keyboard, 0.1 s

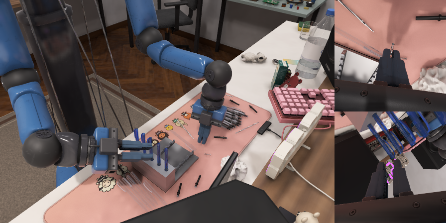R -47 456 394, 93 30 23, -8 -45 89, 15. L 119 582 559, -12 98 -18, 91 3 -41, 4. Base. Camera 1375, 0 64 77, 100 -1 0

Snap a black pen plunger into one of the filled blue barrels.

R> d5 f5 s5 i3 e6 j5 L> a15 r14 s6 k6 e2 j4 x3
